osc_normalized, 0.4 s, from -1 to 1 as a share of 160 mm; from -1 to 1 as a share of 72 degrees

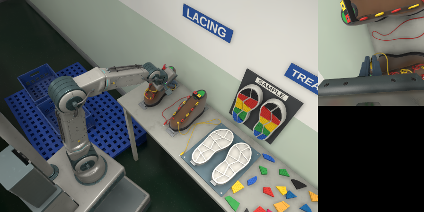R 583 -133 187, 64 -15 -75, -67 35 -65, 6. Camera -97 -545 1034, 49 36 -79, 59 -80 0

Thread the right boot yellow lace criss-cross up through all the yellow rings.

[0.042, 0.244, -0.187, 0.029, -0.011, -0.033, 1.00]
